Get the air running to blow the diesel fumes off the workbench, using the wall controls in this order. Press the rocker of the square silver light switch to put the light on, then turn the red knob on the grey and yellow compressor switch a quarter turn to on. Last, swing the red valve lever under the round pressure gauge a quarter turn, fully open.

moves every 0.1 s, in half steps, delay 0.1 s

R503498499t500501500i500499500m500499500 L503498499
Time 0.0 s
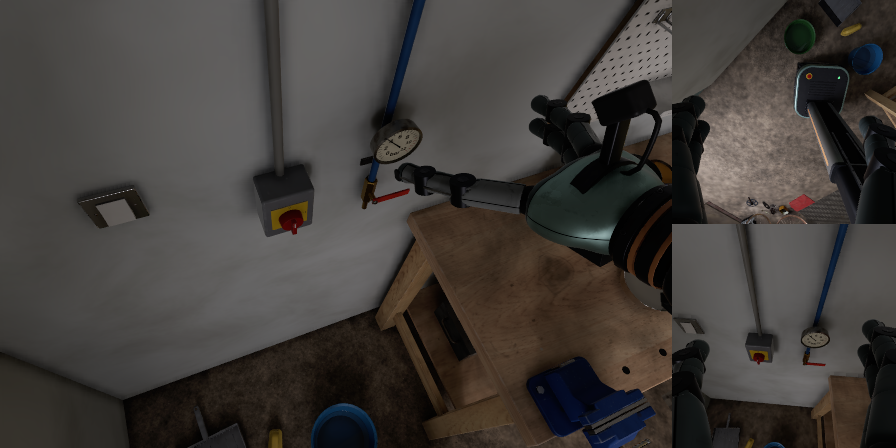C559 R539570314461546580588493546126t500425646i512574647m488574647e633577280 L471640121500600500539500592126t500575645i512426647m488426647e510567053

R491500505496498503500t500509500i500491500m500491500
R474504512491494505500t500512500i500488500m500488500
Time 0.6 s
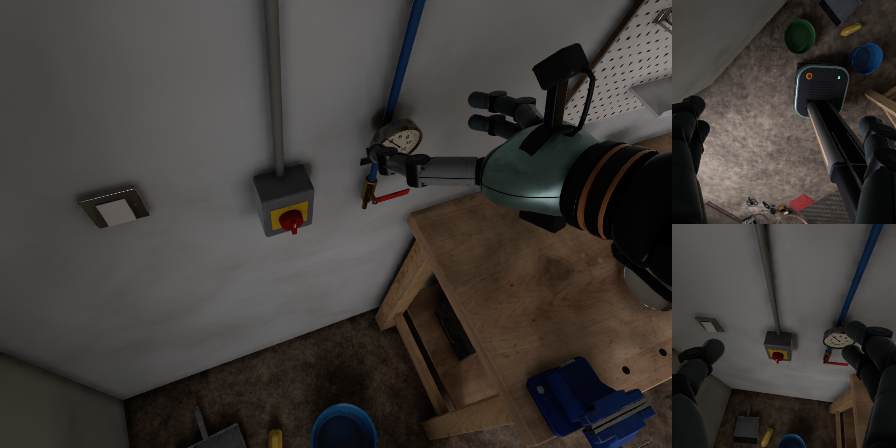C559 R528573320452552570584505554101t500440646i512558647m488558647e629575282 L471640121500600500539500592126t500575645i512426647m488426647e510567054

R415524550475482519500t500506500i500488500m500488500
R416528548474480521500t500507500i500489500m500489500
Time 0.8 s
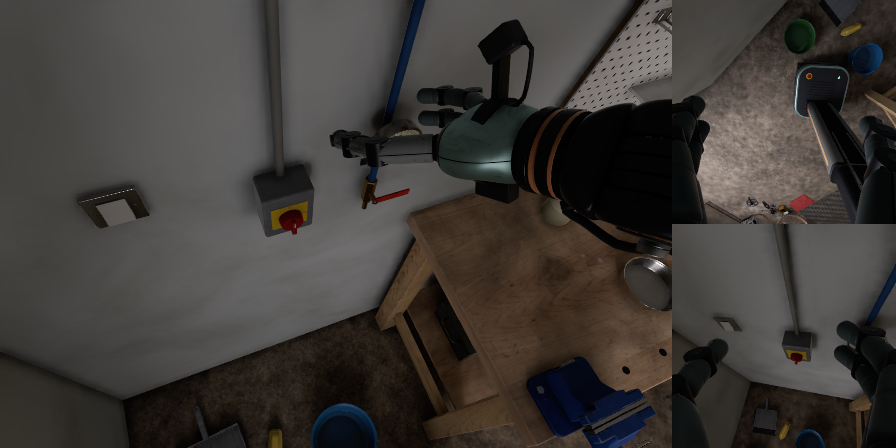C559 R518576325444555562580516558091t500443646i512551647m488551647e625574285 L471641121500600500539500592126t500575645i512426647m488426647e510567054

R421532543473480522500t500508500i500496500m500496500
R423534542475482523500t500508500i500496500m500496500
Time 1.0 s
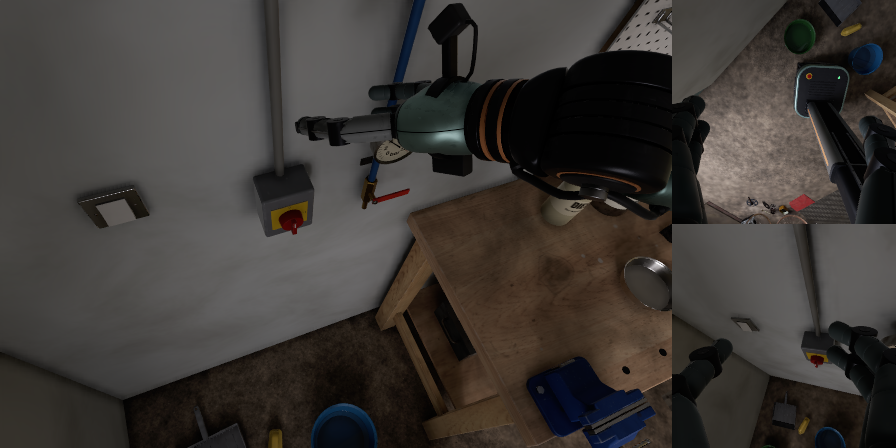C559 R509579330436556552574527561080t500447646i512544647m488544647e621574287 L471641121500600500539500592126t500575645i512426647m488426647e510567054

R425540543477484524500t500509500i500497500m500497500
R431544540478484527500t500500499
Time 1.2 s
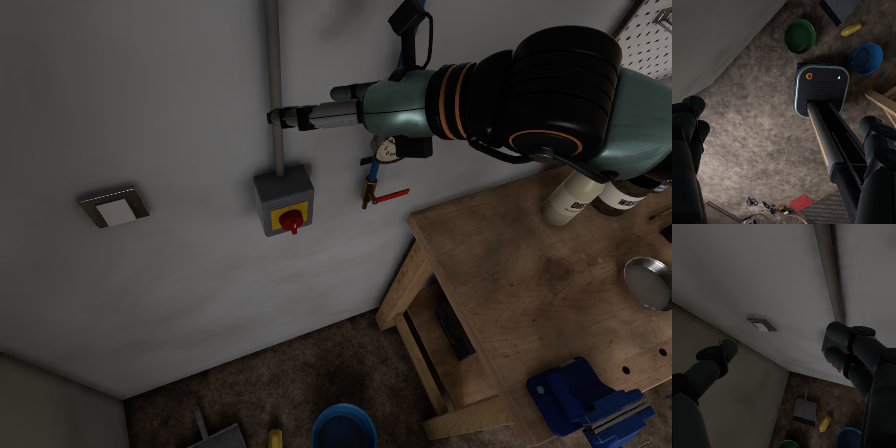C559 R500583335428555543567539563074t500452646i512543647m488543647e617574290 L471641121500600500539500592126t500575645i512426647m488426647e510567053

R436548535477484529500t500509499i500489499m500489499
R439552532479486530500t500503500i500499500m500499500
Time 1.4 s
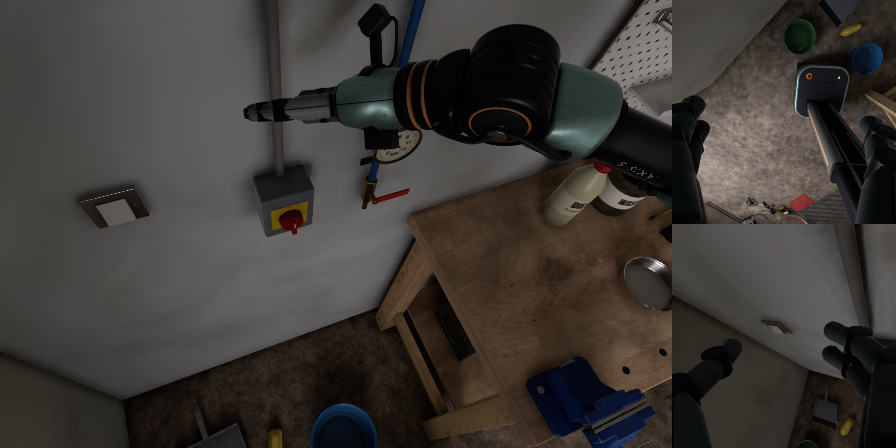C559 R493588339421551533559551562070t500454645i512541647m488541647e613575293 L471641121500600500539500592126t500575645i512426647m488426647e510567053

R444558528480492530500t500505500i500498500m500498500
R449564522480494532500t500499500i500505500m500505500
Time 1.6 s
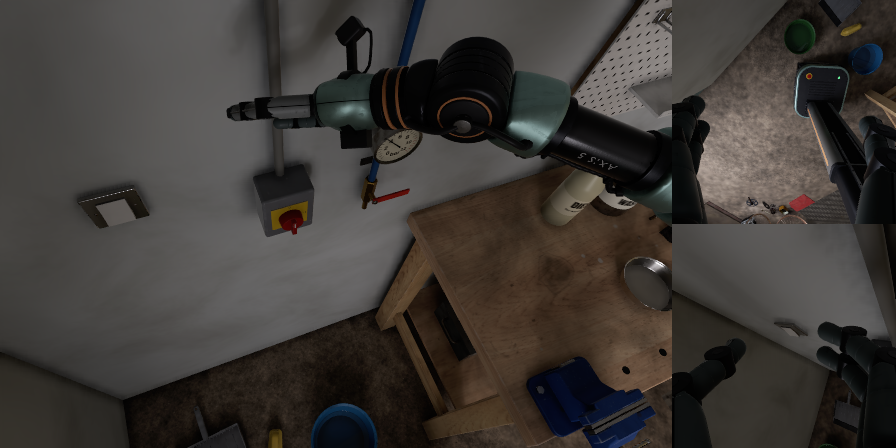C559 R486594343415545526551561561062t500458645i512537647m488537647e609578295 L471640121500600500539500592126t500575645i512426647m488426647e510567053

R462564514480498530500t500499500i500503500m500503500
R474556507485502526500t500499500
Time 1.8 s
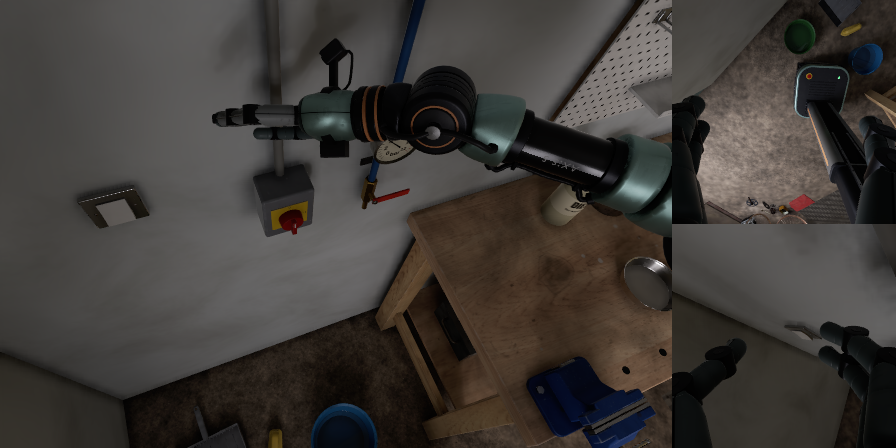C559 R480601345409536521542571556064t500458645i512539647m488539647e606581298 L471640121500600500539500592126t500575645i512426647m488426647e510567053

R480554499487502522500
R487562496486506524500
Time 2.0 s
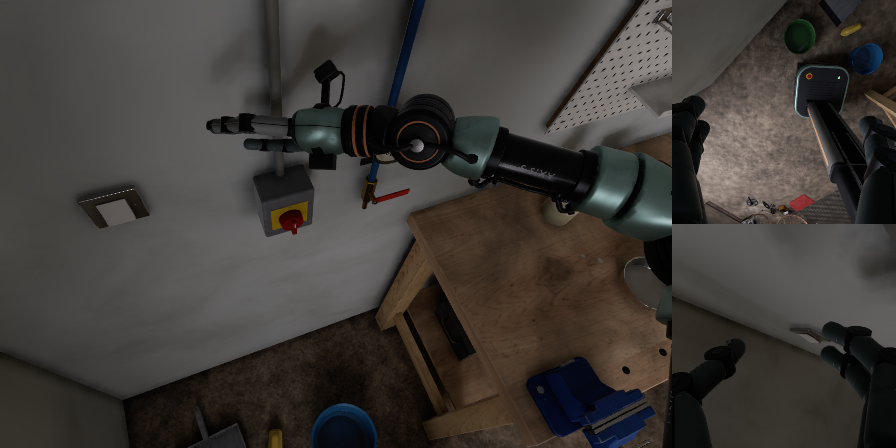C559 R477607346407529520536578552065t500458645i512540647m488540647e605586300 L471640121500600500539500592126t500575645i512426647m488426647e510567053

R492568489484512528500
R496552485487512522500
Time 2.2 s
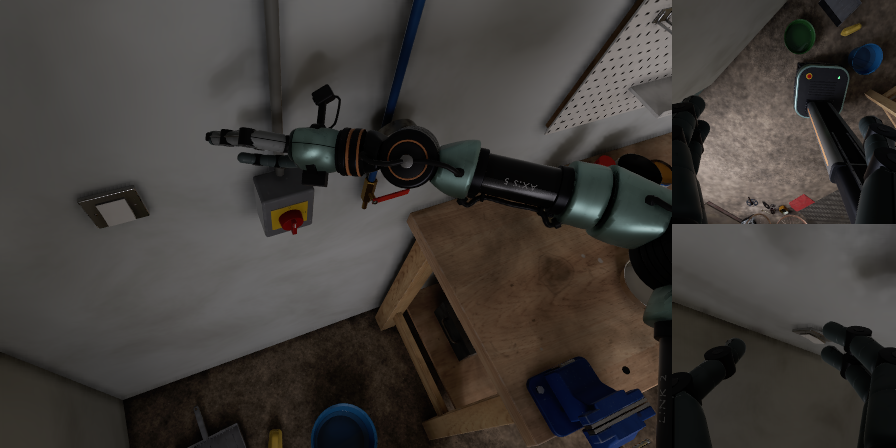C559 R476614346405522522530584546066t500458645i512541647m488541647e604591301 L471641121500600500539500592126t500575645i512426647m488426647e510567053

R500534487491508513500
R504524488494506508500e504534502
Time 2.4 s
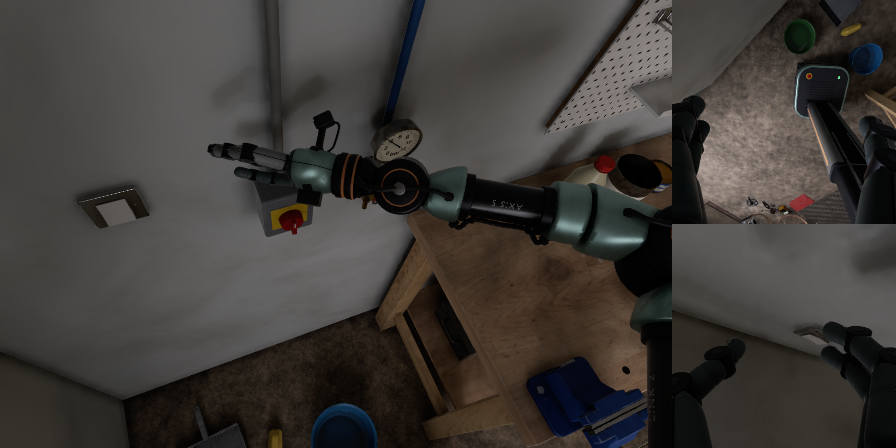C559 R475620344404516525525588541066t500458645i512541647m488541647e605598303 L471640121500600500539500592126t500575645i512426647m488426647e510567053

R504522488495508506500e508534502
R504522487495508506500e506540501
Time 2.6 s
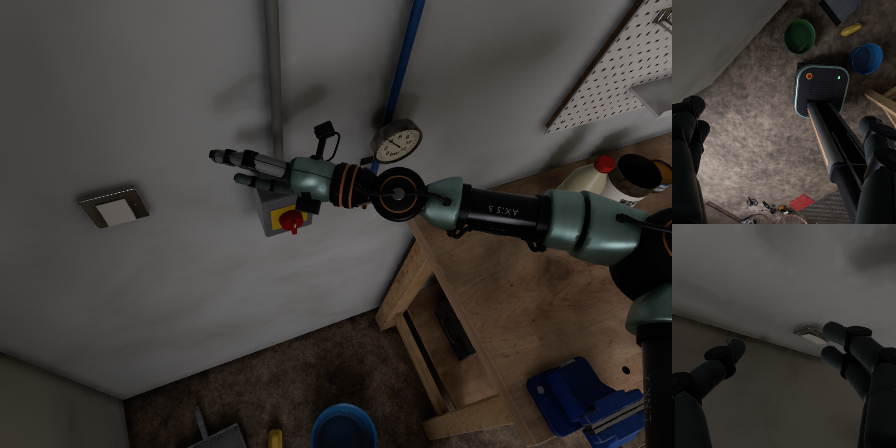C559 R475622344405514526523589539066t500458645i512541647m488541647e606601303 L471640121500600500539500592126t500575645i512426647m488426647e510567053

R505520489495506506500e507542499
R505518489494506508500e507548499
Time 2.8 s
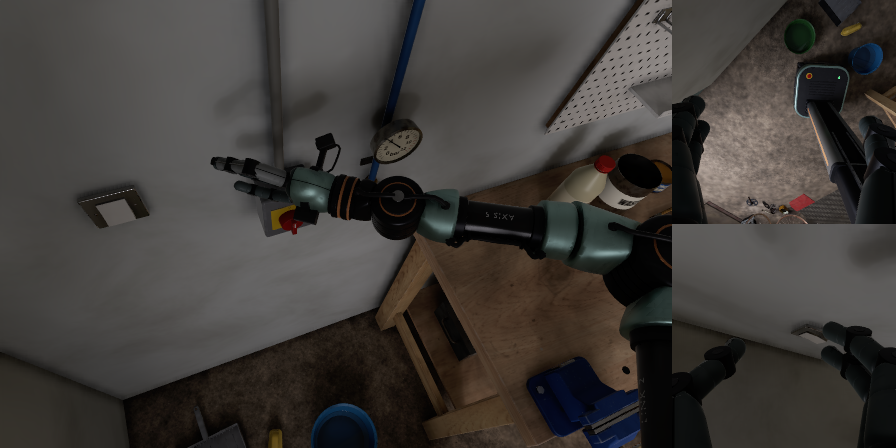C559 R475625343405512529523590536066t500458645i512541647m488541647e606605303 L471640121500600500539500592126t500575645i512426647m488426647e511567053

R505530485491512509500e506578496
R502540479487516509500e504608488
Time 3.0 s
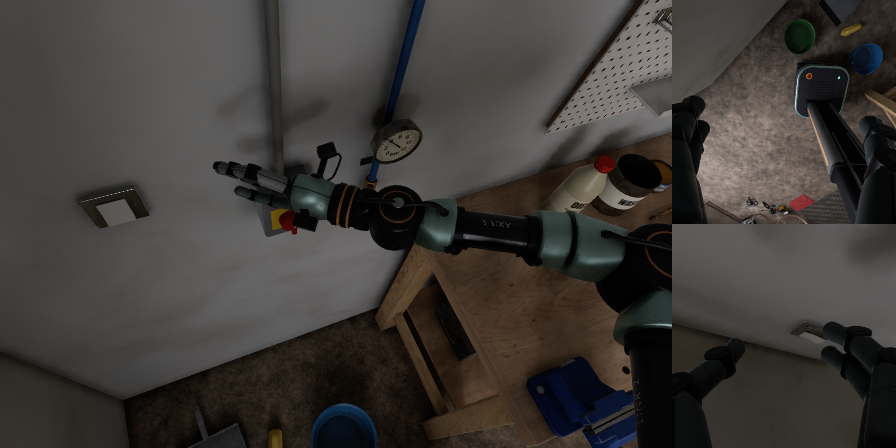C559 R475627342406510531521592533066t500458645i512541647m488541647e607610303 L471640121500600500539500592126t500575645i512426647m488426647e510567053

R499546475484518510500
R493546474483520507500
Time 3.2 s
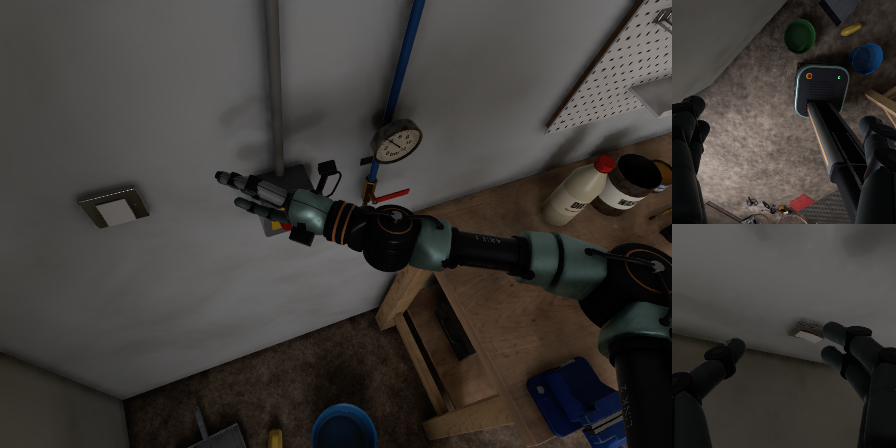C559 R475632340408509537520595526066t500458645i512541647m488541647e607621302 L471641121500600500539500592126t500575645i512426647m488426647e510567053

R485546472482522505500
R475546470481522502500
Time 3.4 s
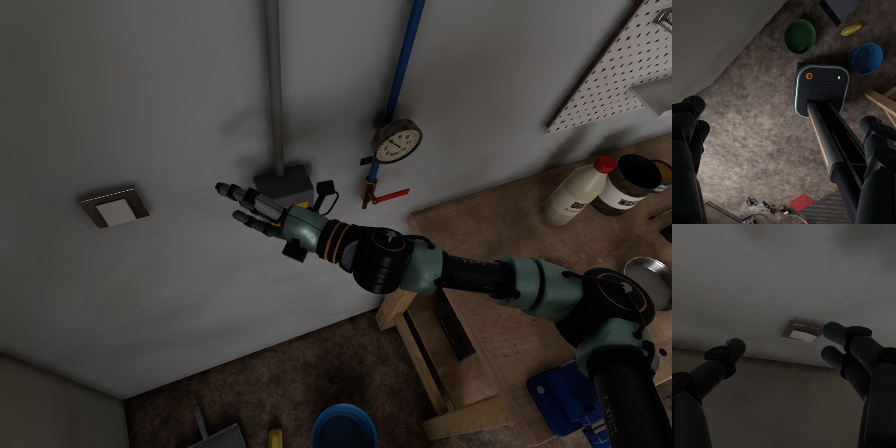C559 R474637337410509543519596518066t500458645i512541647m488541647e606635299 L471640121500600500539500592126t500575645i512426647m488426647e510567053

R463544471480522499500
R454540471478522496500
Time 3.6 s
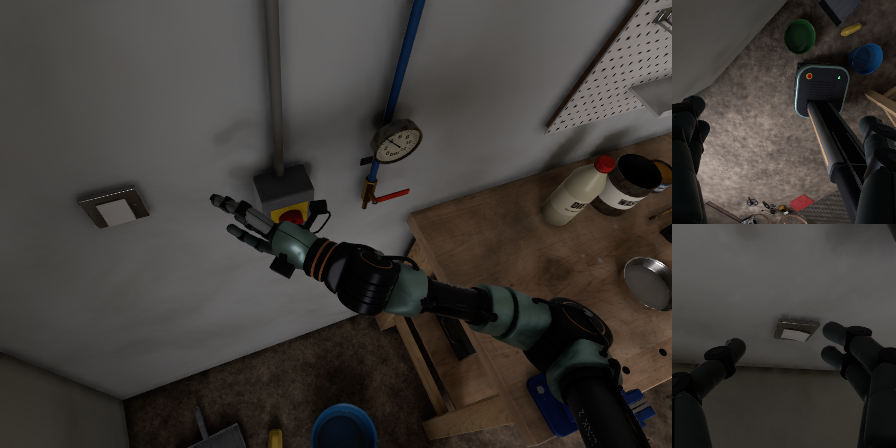C559 R471643335414512550520598510066t500458645i512541647m488541647e600651293 L471640121500600500539500592126t500575645i512426647m488426647e510567053

R444540470475522492500
R436536471476522490500
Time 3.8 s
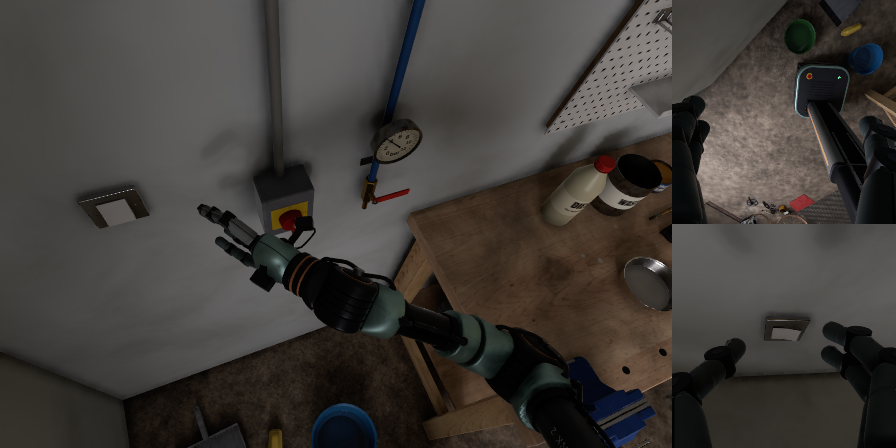C559 R466647332419519555522598500066t500458645i512541647m488541647e588664285 L471640121500600500539500592126t500575645i512426647m488426647e510567053

R430534470473522487500
R431530473473520487500
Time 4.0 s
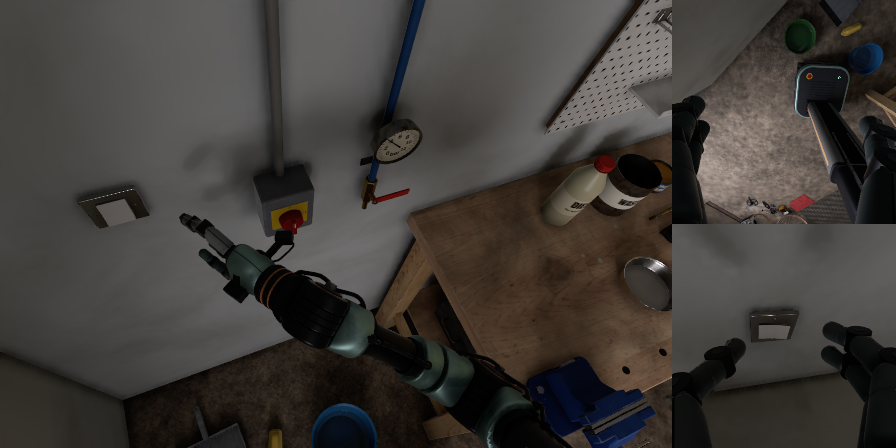C559 R458652329424527559526596489066t500458645i512541647m488541647e573672276 L471641121500600500539500592126t500575645i512426647m488426647e510567053

R437524473478518487500
R449520477481514488500
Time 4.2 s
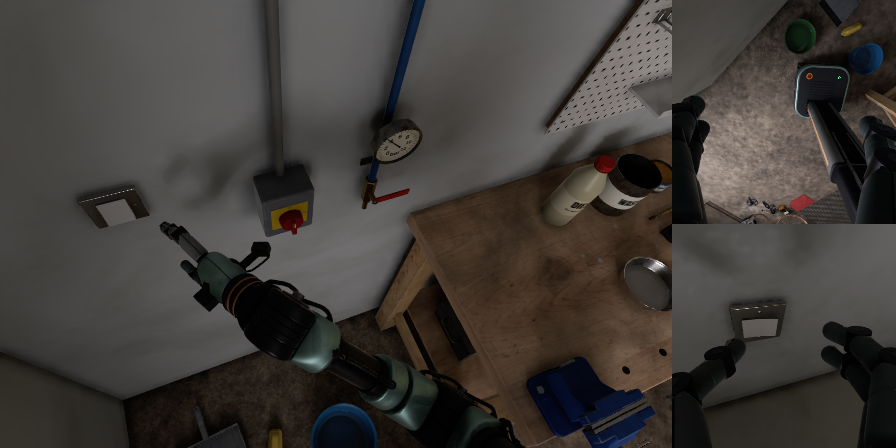C559 R451655326430537561529593477066t500458645i512541647m488541647e559674268 L470641121500600500539500592126t500575645i512426647m488426647e510567053

R463512480487510491500
R478506485492508494500
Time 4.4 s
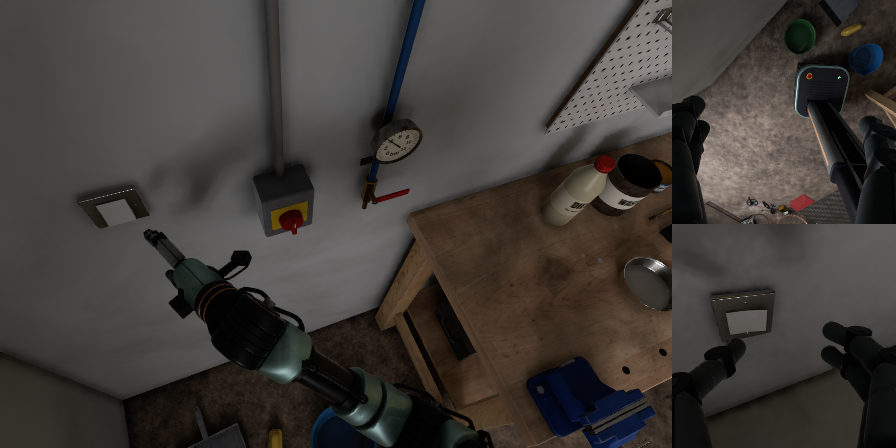C559 R445658324435544562532590470066t500458645i512541647m488541647e548673262 L470641121500600500539500592126t500575645i512426647m488426647e510567053

R491500491496504496500
hold
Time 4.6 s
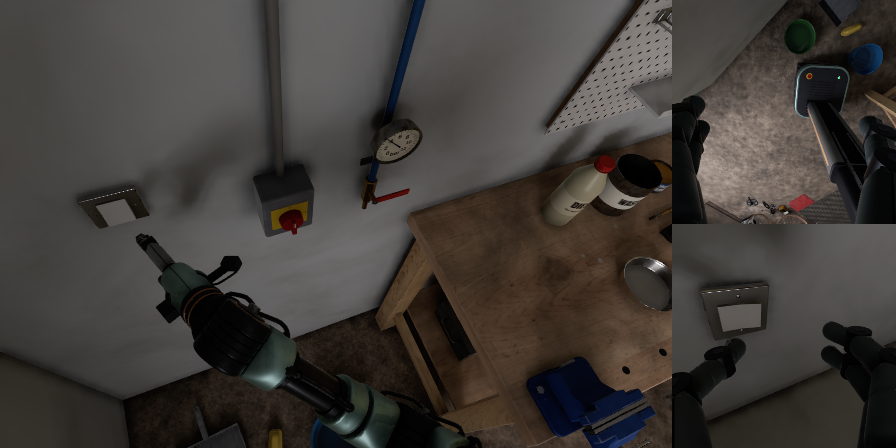C559 R443658322437547562533588467066t500458645i512541647m488541647e543672259 L470641121500600500539500592126t500575645i512426647m488426647e510567053

R504498502
hold
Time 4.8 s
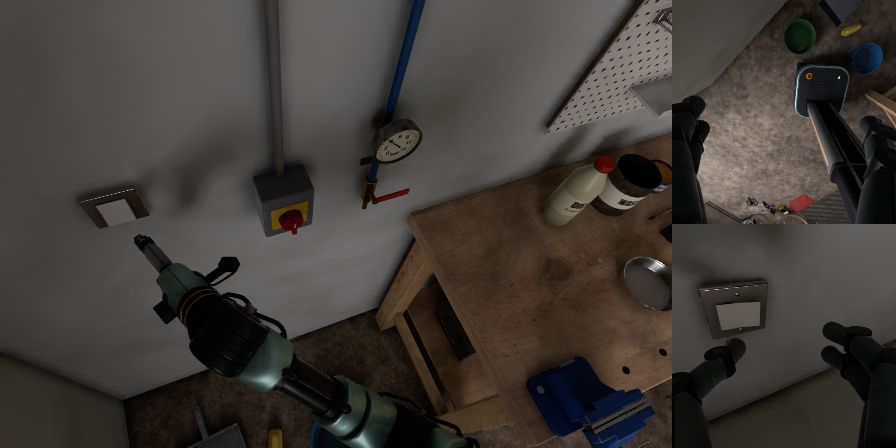C559 R443658322438547562534588467066t500458645i512541647m488541647e542671258 L471641121500600500539500592126t500575645i512426647m488426647e510567053

hold
hold
R504498500
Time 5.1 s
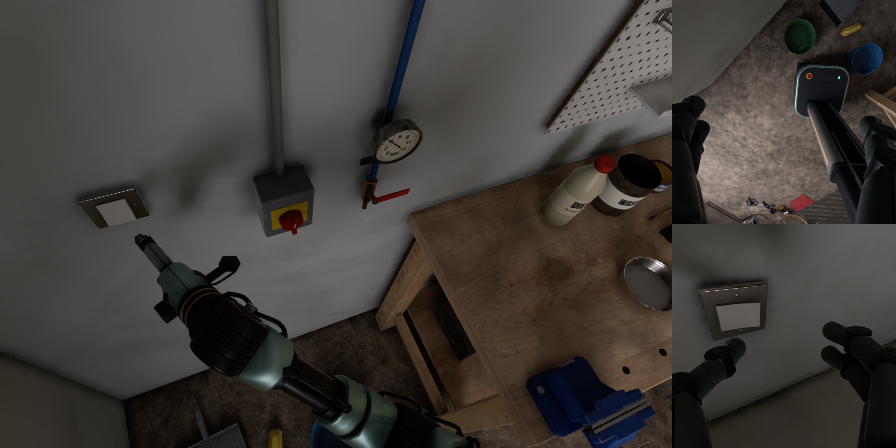C559 R443658322438547562534588467066t500458645i512541647m488541647e542671259 L471641121500600500539500592126t500575645i512426647m488426647e510567053

R506498501
hold
hold
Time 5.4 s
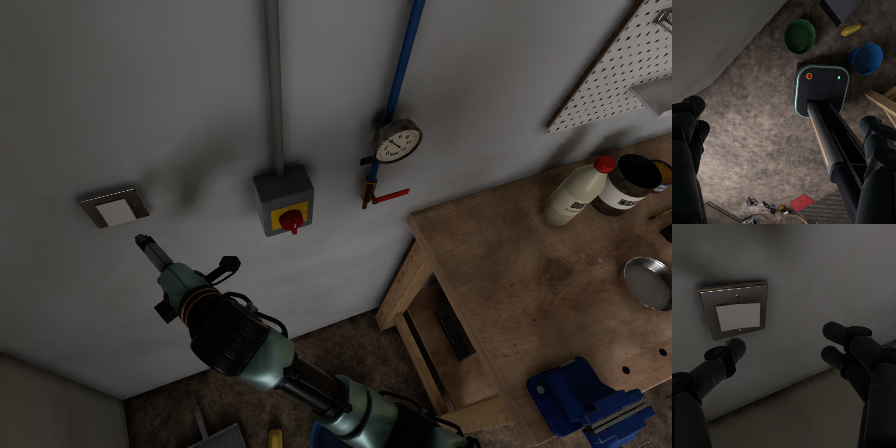C559 R443658322438547562534588467066t500458645i512541647m488541647e542671259 L470641121500600500539500592126t500575645i512426647m488426647e510567053

R501500503
R488512512
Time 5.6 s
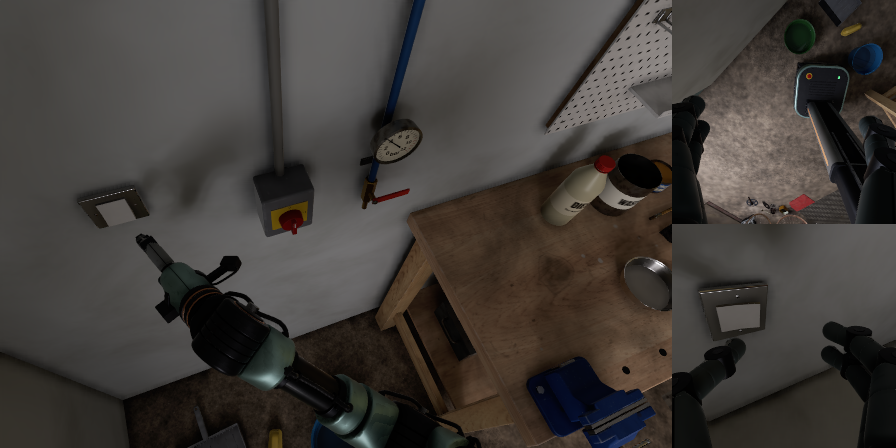C559 R443658322438547562534588467066t500458645i512541647m488541647e543671259 L471641121500600500539500592126t500575645i512426647m488426647e510567053

R474524521
R463536529
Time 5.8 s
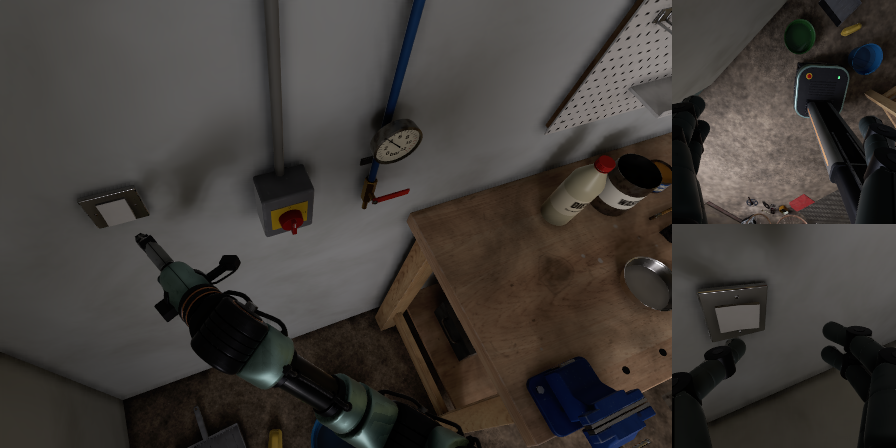C559 R442659323438547562534588467066t500458645i512541647m488541647e542671259 L471641121500600500539500592126t500575645i512426647m488426647e510567053

R460540536
R471524537
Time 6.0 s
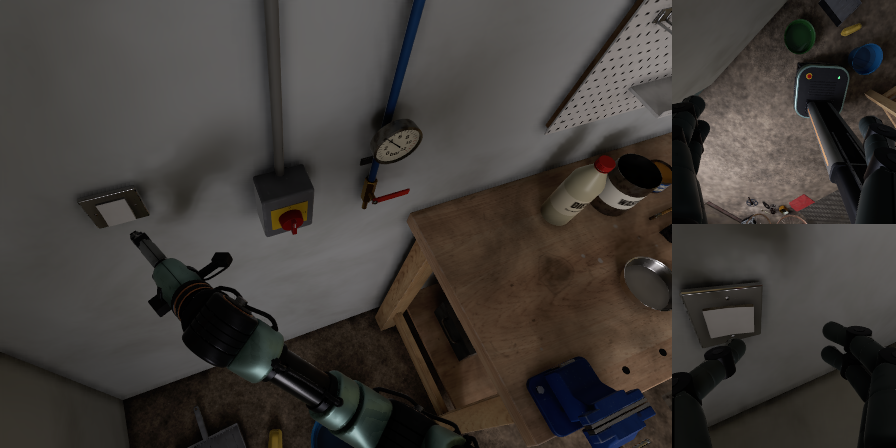C559 R438663326438547562534588467066t500458645i512541647m488541647e540669260 L471641121500600500539500592126t500575645i512426647m488426647e510567053

R484508532
R494498526
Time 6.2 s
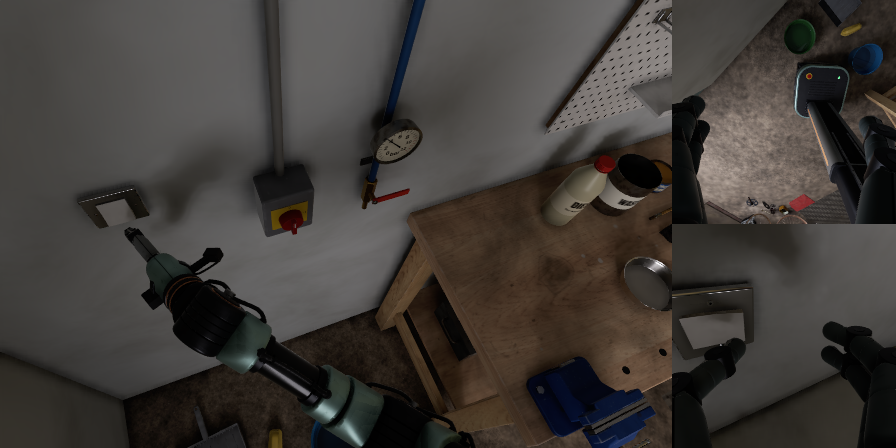C559 R434667330438547562534588467066t500458645i512541647m488541647e538667261 L470641121500600500539500592126t500575645i512426647m488426647e510567053

R497496521
hold
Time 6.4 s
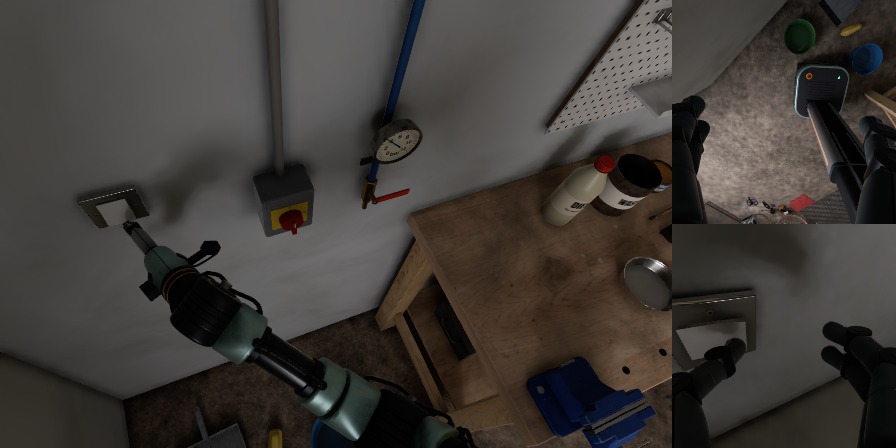C559 R433667333438547562534588467066t500458645i512541647m488541647e537665262 L470641121500600500539500592126t500575645i512426647m488426647e510567053

R501498503
R502498501
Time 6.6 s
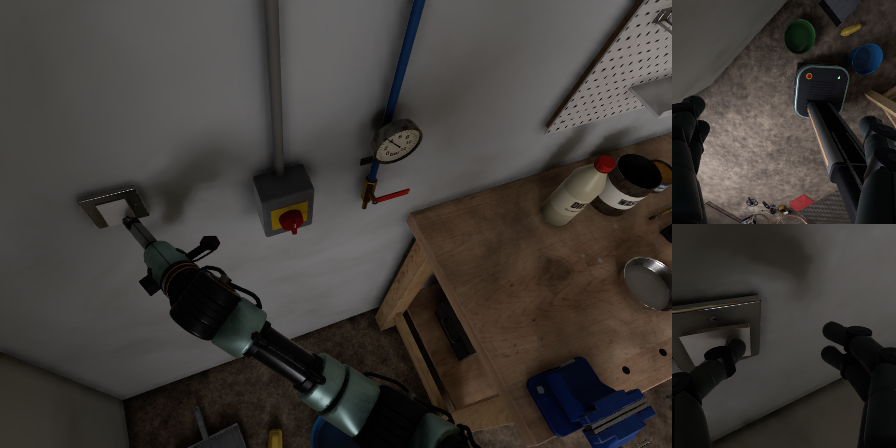C559 R432667335437547562534588467066t500458645i512541647m488541647e536664263 L471640121500600500539500592126t500575645i512426647m488426647e510567053

hold
hold
hold
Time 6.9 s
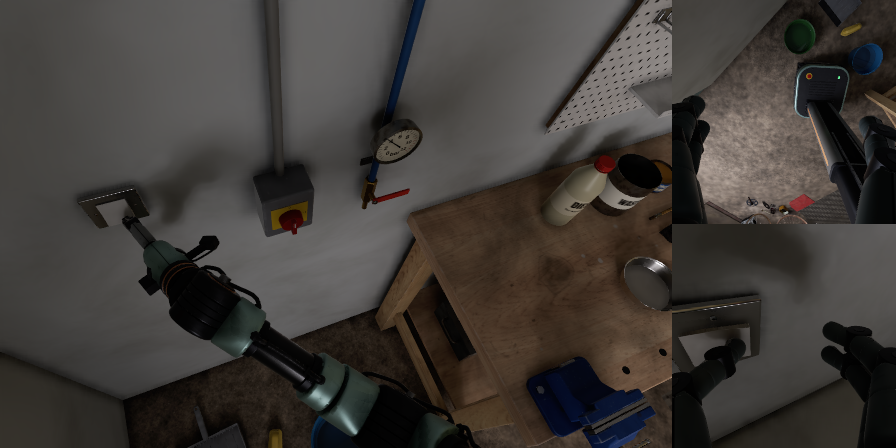C559 R432667335438547562534588467066t500458645i512541647m488541647e536664263 L471641121500600500539500592126t500575645i512426647m488426647e510567053

R504498502
R501498503
R500498504
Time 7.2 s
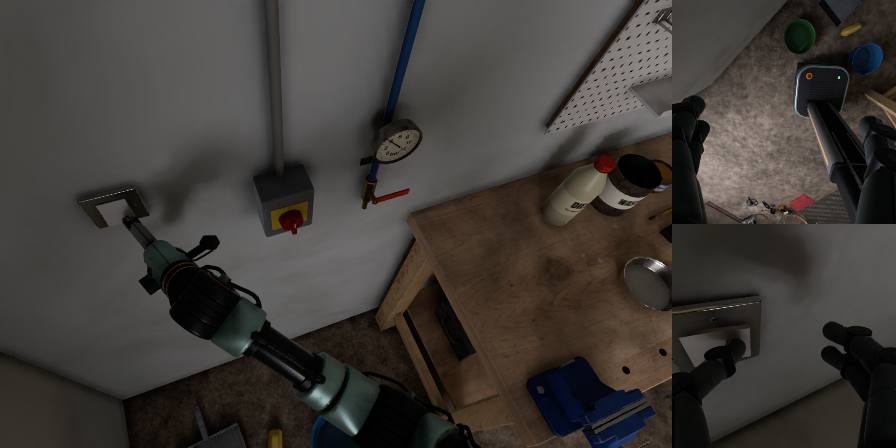C559 R432667335438547562534588467066t500458645i512541647m488541647e536664263 L471641121500600500539500592126t500575645i512426647m488426647e510567053

R500498504
hold
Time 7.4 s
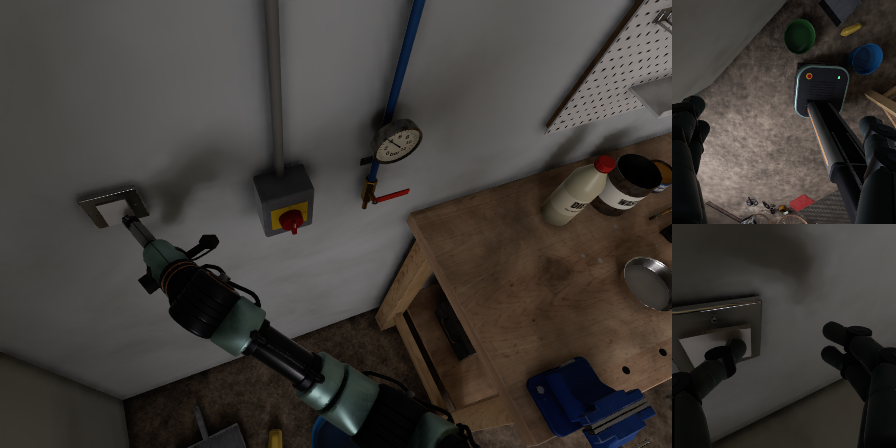C559 R432667335437547562534588467065t500458645i512541647m488541647e536664264 L471641121500600500539500592126t500575645i512426647m488426647e510567053

hold
hold
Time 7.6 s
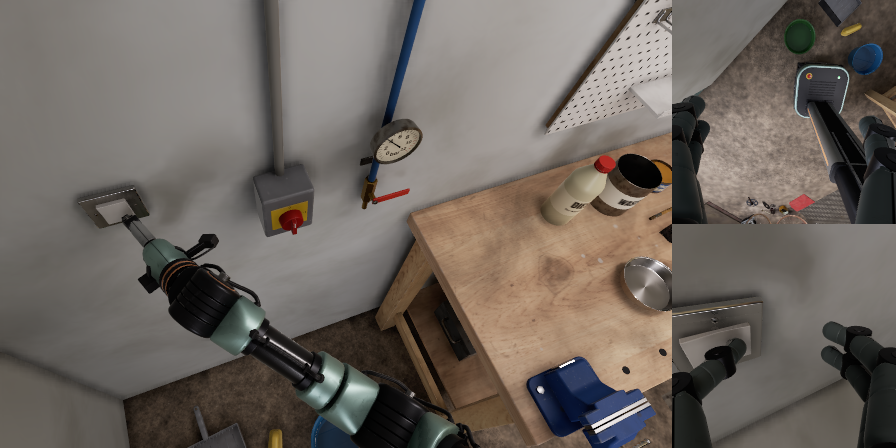C559 R432667336437547562534588467065t500458645i512541647m488541647e536663264 L471641121500600500539500592126t500575645i512426647m488426647e510567053

hold
R511498483499500502500
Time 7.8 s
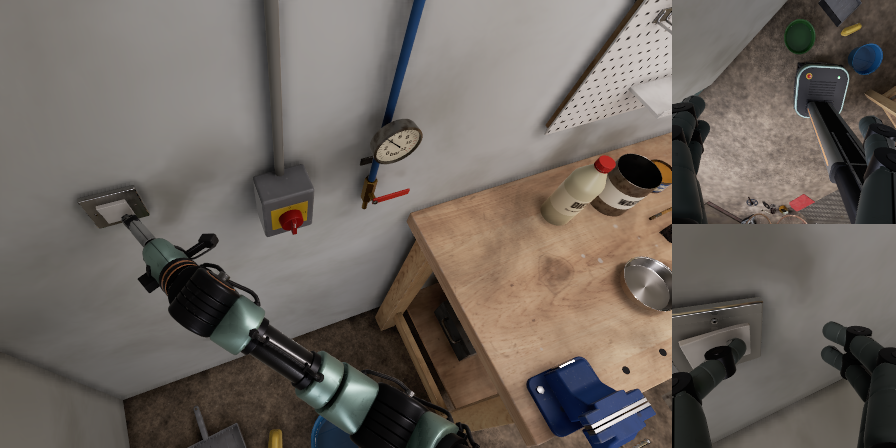C559 R432667336437547562534588467065t500458645i512541647m488541647e536663264 L470641121500600500539500592126t500575645i512426647m488426647e510567053

R520498465500500500500
R538500454505502498500
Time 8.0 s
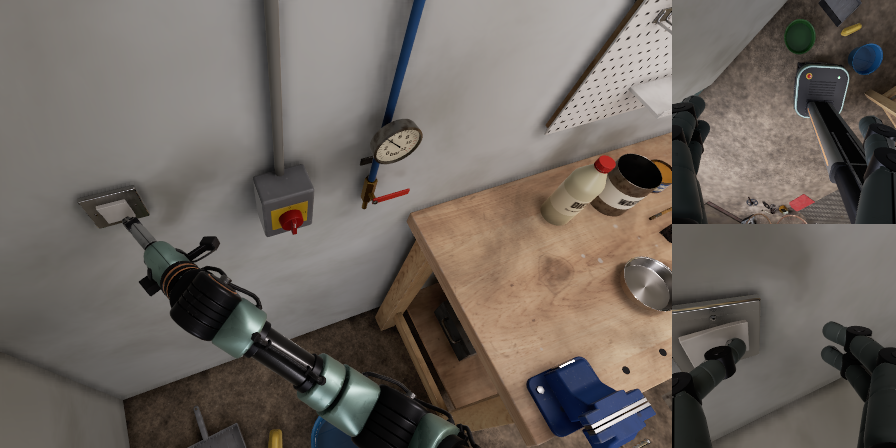C559 R433667334437547562533588467065t500458645i512541647m488541647e536664263 L470641121500600500539500592126t500575645i512426647m488426647e510567053

R557504452513502495500
R577510467521504490500
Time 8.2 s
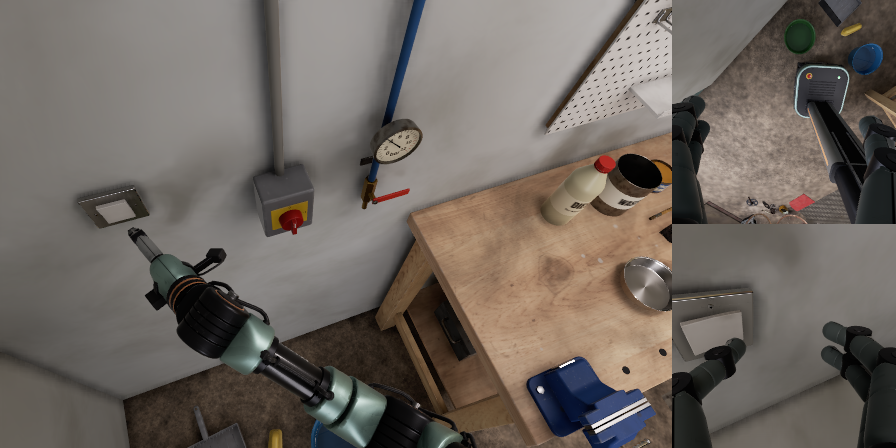C559 R437667329438546564534589469065t500458645i512541647m488541647e539668260 L470641121500600500539500592126t500575645i512426647m488426647e510567053

R589512482528506485500
R595514493532508485500
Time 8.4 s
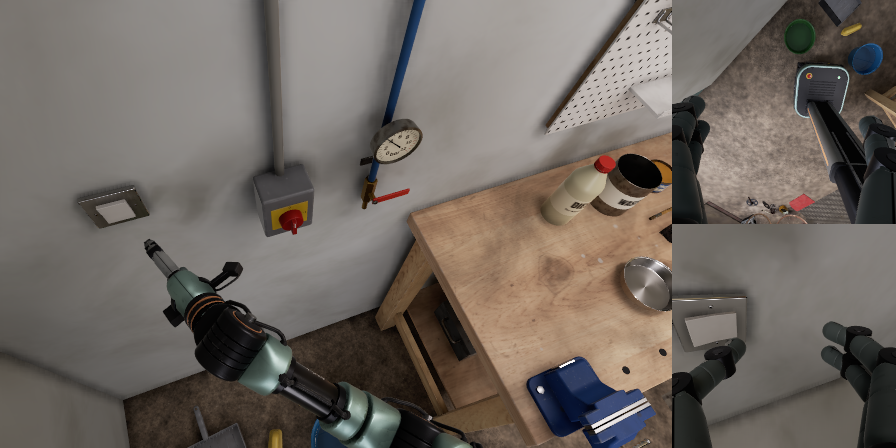C559 R446668325441543569538590476065t500458645i512541647m488541647e545674257 L471641121500600500539500592126t500575645i512426647m488426647e510567053

R591514501532508485500
R589512504530508484500
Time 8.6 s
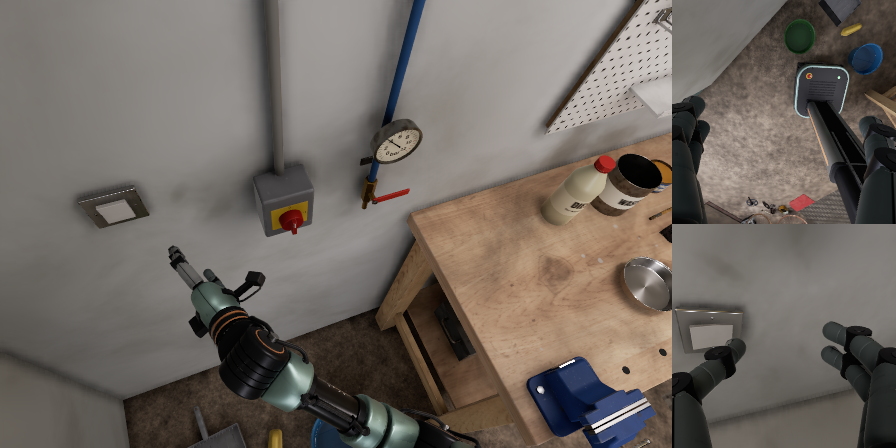C559 R456670325445538575542589486065t500458645i512541647m488541647e553679254 L471641121500600500539500592126t500575645i512426647m488426647e510567053

R587510505530508484500
R584510506530506484500
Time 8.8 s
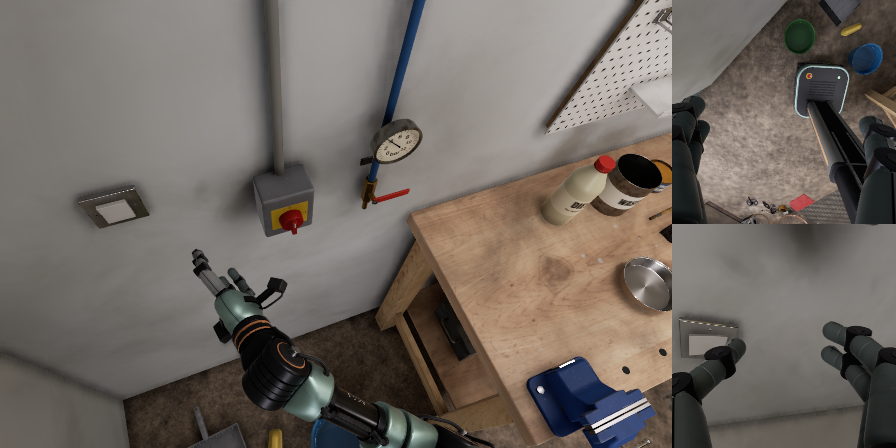C559 R465671325450532580548588495065t500458645i512541647m488541647e561683252 L471641121500600500539500592126t500575645i512426647m488426647e510567053

R585510509530506484500
R586508511530508484500
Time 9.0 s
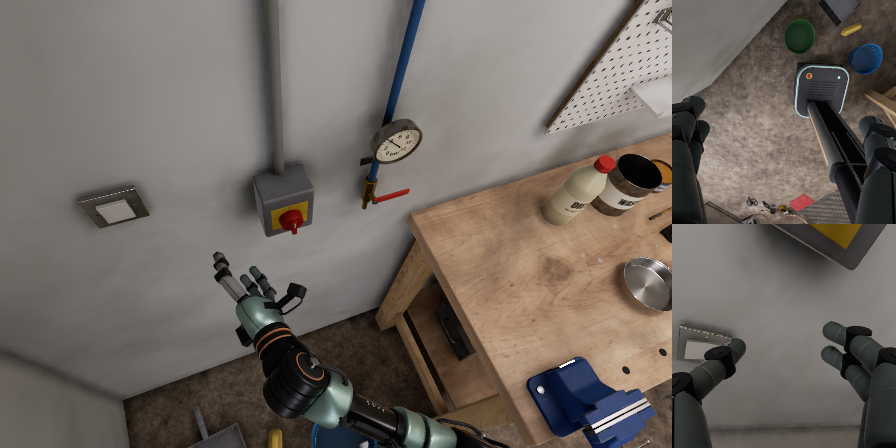C559 R474672326453526584553585504065t500458645i512541647m488541647e569685251 L471641121500600500539500592126t500575645i512426647m488426647e510567053

R582508514532508485500
R580508519530506484500
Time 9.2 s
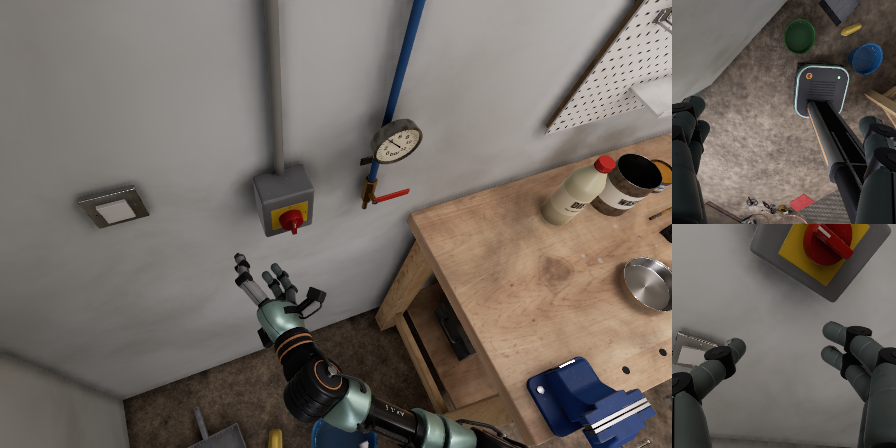C559 R483673327457519588558580511065t500458645i512541647m488541647e578686251 L471641121500600500539500592126t500575645i512426647m488426647e510567053

R573506525529506483500
R564504529528506485500
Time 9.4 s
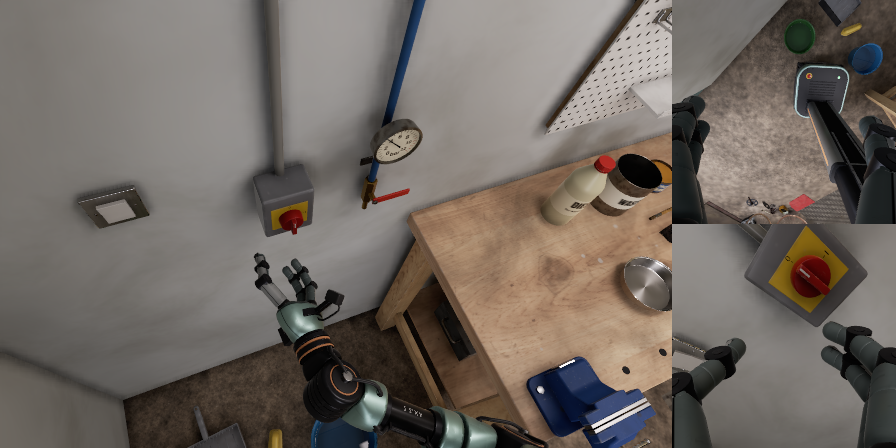C559 R491674330459512590563575519065t500458645i512541647m488541647e587685253 L471641121500600500539500592126t500575645i512426647m488426647e510567053

R552504530524504487500
R535502524516502490500
